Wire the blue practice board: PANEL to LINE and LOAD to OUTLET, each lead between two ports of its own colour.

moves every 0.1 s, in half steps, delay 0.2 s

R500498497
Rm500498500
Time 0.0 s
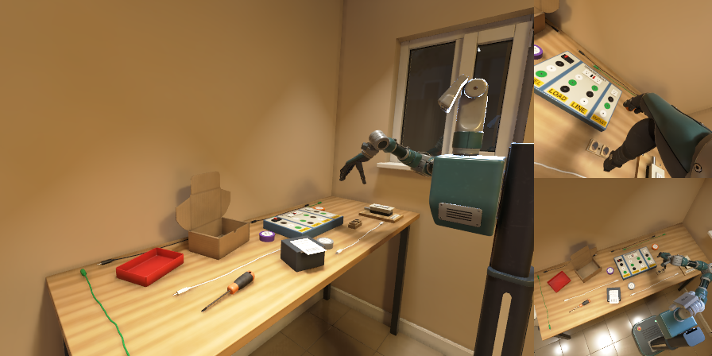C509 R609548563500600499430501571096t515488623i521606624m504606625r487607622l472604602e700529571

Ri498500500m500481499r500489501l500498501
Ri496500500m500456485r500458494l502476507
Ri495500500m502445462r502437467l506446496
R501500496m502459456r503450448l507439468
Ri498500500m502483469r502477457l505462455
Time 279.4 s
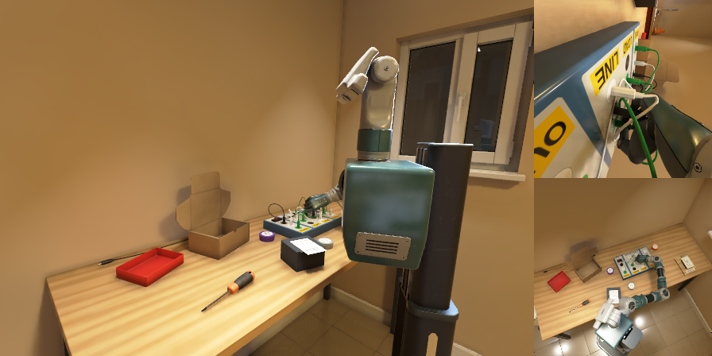C509 R555595582441558556429497429000t514538605i518559608m507545563r490543555l478542550e631562500

R498490499
R498492499
R498496499
hold
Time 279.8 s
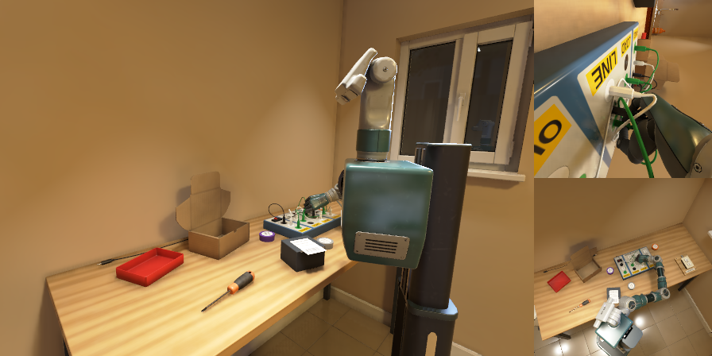C509 R555595582442559556429497429000t516538606i518559608m507545563r490543555l478542550e632562499

hold
Rt505523484i505477483m500500501r500499501l500499501
Rt503512492i503486491m500499505r500498504l500500503
Rt502499499i500499498m500501507r500497508l501498506
Rt501494501i499504499m500499509r500499505l501498505
Rt501493501m499499507
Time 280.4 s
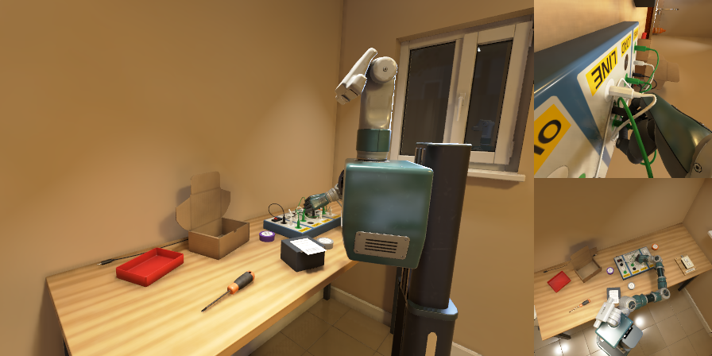C509 R555594582442558556429497430000t516537606i519559609m507544566r490542558l478542552e632562499

Rt500494502i499504500r500500502l500500502
R498502499t500498500l500500502
Rr500500502
R502488494t500497499i499505499m500501502r500500502
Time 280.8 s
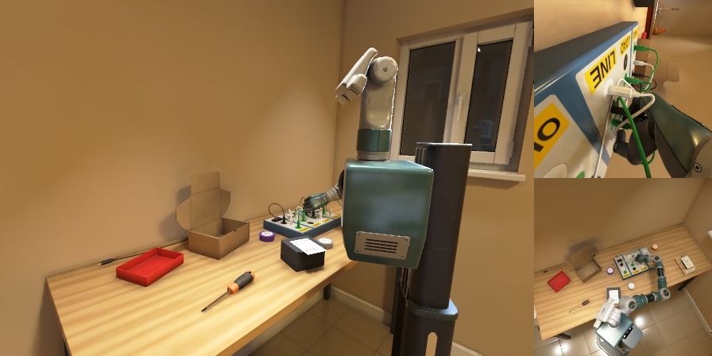C509 R555594582442559556429497430008t517530607i518563608m506543573r490541563l478540557e632562499

R512464487i499505500l501500501
R519432482t500497500i499505500
R519406482500502500500i500500501m500500499r500500501
R510390487500506497500i500498500m500500499l500499501
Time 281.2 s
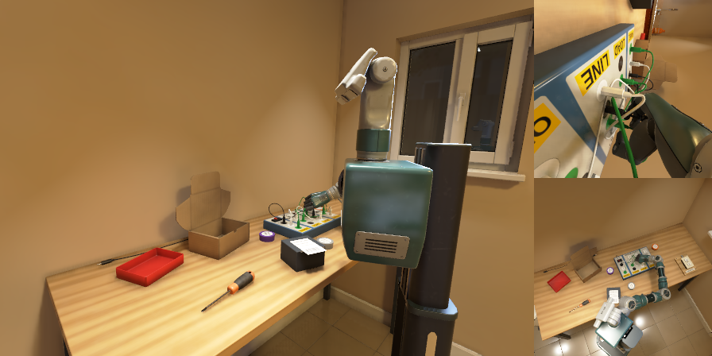C509 R557590581442559556429497429013t517528606i517568608m506544575r490541565l479540559e633561499

R499386494498510496500
R482386497496518495500
R466388495494526495500
R446406482492532494500
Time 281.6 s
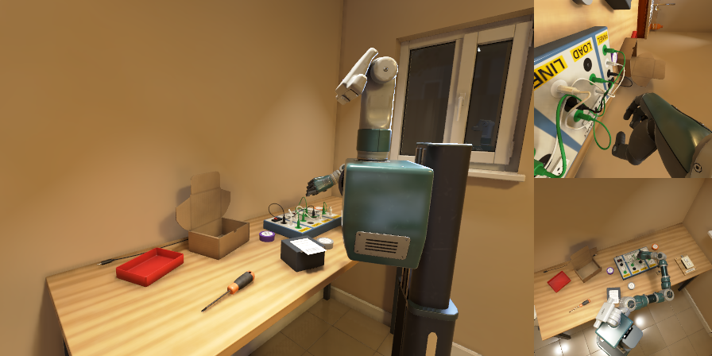C509 R558566579447561559424498435014t517527606i517567608m506544574r490540566l478539560e638551498

R429436464490534493500
R414470448490536493500t499494500i499505500
R407500437489536494500t498488502i499511500
R408520433488536496500t497484508i498515508
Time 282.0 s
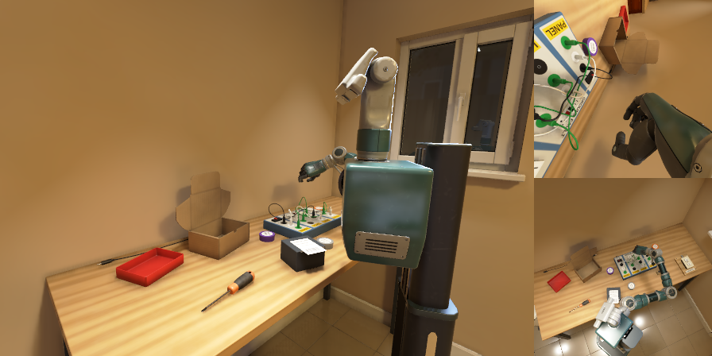C509 R549553575463567564413498451014t517527606i517567608m506544574r490540566l478539560e639542499

R411528435488536496500t498485514i498517516
R420524447487536498500t499484515i499516515e463460542
R432518464487536498500t501482510i500516508e453486550
R450508480488532499500t502483503i501512502e451496546
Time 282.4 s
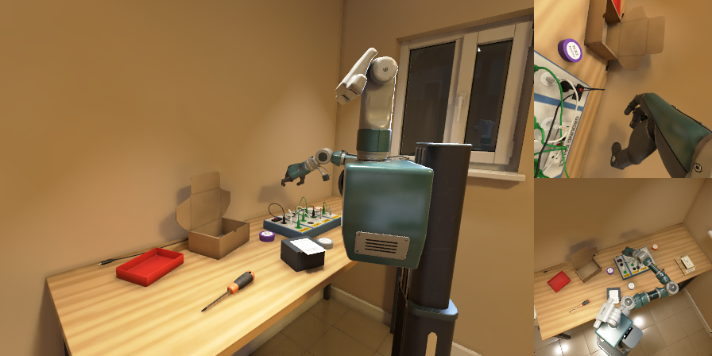C509 R531557562482573566403500474042t515509618i514588621m506544574r490540566l478539560e638528503

R463502490490528500500t500489499i500510499
R478498493492520501500t499494498
Rt499497499i500503499
hold
